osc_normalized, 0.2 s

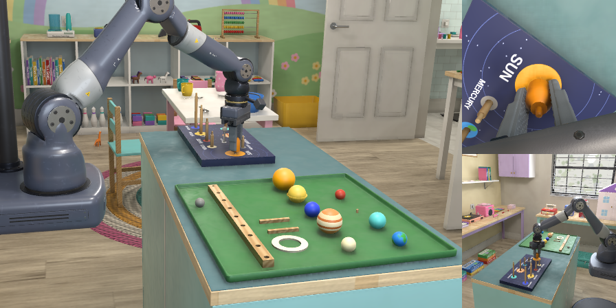R 565 205 49, 0 0 -100, -61 -79 0, 27. Base. Camera 104 -1400 523, 26 92 -29, 97 -26 3

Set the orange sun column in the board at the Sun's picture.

[0.000, -0.002, -0.025, 0.000, 0.000, 0.000, 1.00, 0.000, 0.000, 0.000]
